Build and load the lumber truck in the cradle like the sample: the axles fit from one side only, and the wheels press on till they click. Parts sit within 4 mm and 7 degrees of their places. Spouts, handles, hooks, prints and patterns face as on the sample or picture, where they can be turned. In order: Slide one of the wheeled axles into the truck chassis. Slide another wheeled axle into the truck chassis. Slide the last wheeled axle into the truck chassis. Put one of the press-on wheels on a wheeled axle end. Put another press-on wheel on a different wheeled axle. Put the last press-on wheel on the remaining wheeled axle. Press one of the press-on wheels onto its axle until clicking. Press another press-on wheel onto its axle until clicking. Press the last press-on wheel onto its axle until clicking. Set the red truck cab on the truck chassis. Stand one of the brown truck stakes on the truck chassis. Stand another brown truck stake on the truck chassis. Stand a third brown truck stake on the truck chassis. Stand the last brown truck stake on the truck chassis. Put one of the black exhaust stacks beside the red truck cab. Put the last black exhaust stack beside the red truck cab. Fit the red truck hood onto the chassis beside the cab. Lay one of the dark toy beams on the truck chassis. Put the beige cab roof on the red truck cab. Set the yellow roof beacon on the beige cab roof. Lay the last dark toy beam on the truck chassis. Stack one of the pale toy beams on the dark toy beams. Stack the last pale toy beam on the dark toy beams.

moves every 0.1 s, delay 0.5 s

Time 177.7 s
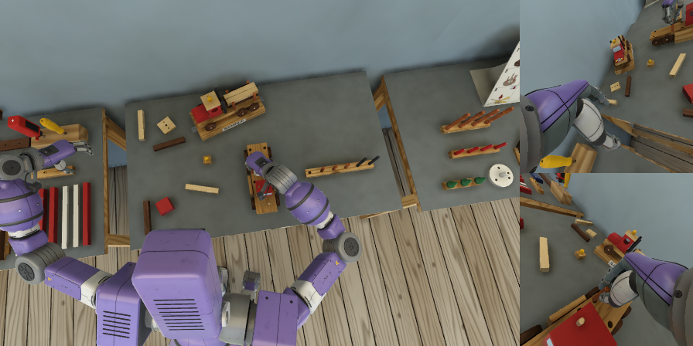C575 R497766325491599505438491578001t513539624i524556625m506553625r490543556e568738253 L351735324500600500440500420067t515494625i524412626m506412625r490460566e345720243

hold
hold
hold
hold
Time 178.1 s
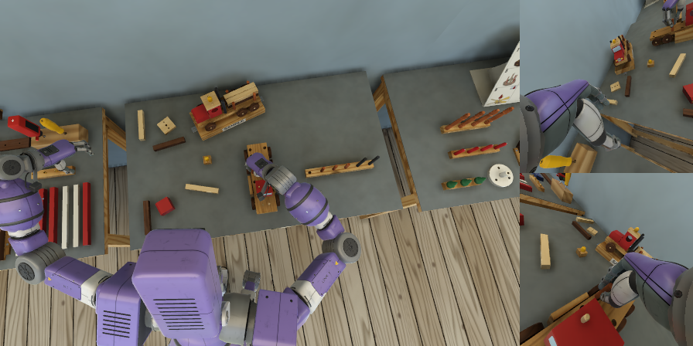C575 R497768325491600505438491578000t513540623i524557626m506552625r490543556e568740253 L351735324500600500440500420067t515494625i524412626m506412625r490460566e345720243

R500496500m500500499
R500492500
R500493500
hold
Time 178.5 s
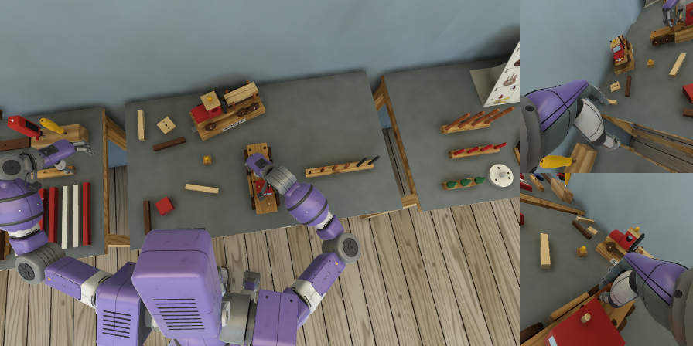C575 R497768325491600505438491578000t515539624i524557626m506551624r490543556e568740253 L351735324500600500440500420067t515494625i524412626m506412625r490460566e345720243

hold
hold
Ri497488495m500500501
hold
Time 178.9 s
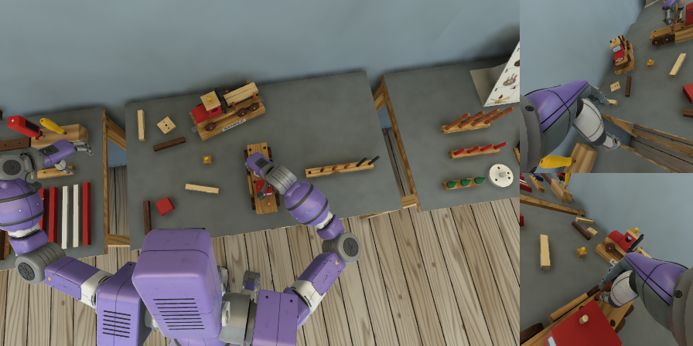C575 R497766325491600505438491578000t515539624i524558626m506552624r490543556e568739253 L351735324500600500440500420067t515494625i524412626m506412625r490460566e345720243

hold
R500501500
R501503501500500501500
R501504501
R501505501500500501500
